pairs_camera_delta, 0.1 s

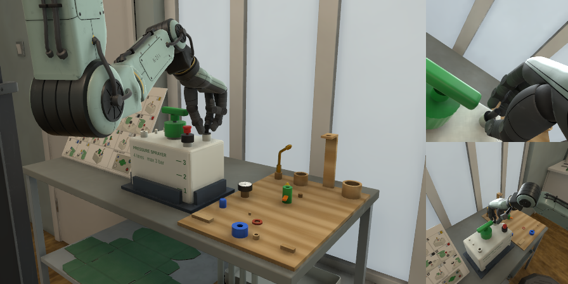R -20 -43 964, 6 94 33, 66 -29 69, 17, tips 19 39 148, 31 76 150, 7 74 149, -13 50 73. Base. Camera 385, -1 -97 -24

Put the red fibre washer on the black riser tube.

position x=+0 y=-8 z=-2 grip=+1 thumb thumb_x=+1 thumb_y=-1 thumb_z=+0 index index_x=+0 index_y=-1 index_z=+0 middle middle_x=+1 middle_y=+0 middle_z=+0 ring ring_x=+0 ring_y=-1 ring_z=+6 | base forward=+0 left=+0 turn_left=+0.0
